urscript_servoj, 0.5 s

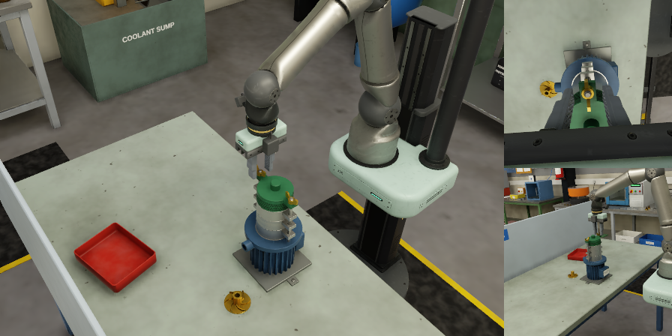R joints 13 11 17 104 -4 66 99, 492 9 280, 0 0 -100, -100 7 0, 36. Torso joints 461. Base. Camera 1121 710 1117, -49 -57 -66, -76 65 1
servoj([0.2343, 0.1976, 0.2928, 1.8074, -0.0637, 1.1487, 1.7234])
rq_move(171)
set_torso([0.461])
set_base([0.000, 0.000, 0.0000])

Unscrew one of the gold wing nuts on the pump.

servoj([0.2373, 0.2025, 0.2911, 1.8160, -0.0651, 1.1355, 1.7112])
rq_move(255)
